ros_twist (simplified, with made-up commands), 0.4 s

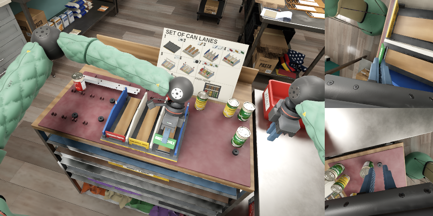R 737 -461 195, 0 0 -100, -97 -23 0, 20. L 579 -132 108, -39 -2 -92, 90 22 -38, 3. Camera 190 -282 756, 60 27 -75, 48 -87 7

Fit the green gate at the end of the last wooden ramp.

right_twist: {linear: {x: 0.001, y: 0.001, z: 0.000}, angular: {x: 0.00, y: 0.00, z: 0.00}}
right_gripper: {position: 0.020}
left_twist: {linear: {x: 0.000, y: 0.001, z: -0.078}, angular: {x: 0.00, y: 0.00, z: 0.00}}
left_gripper: {position: 0.000}
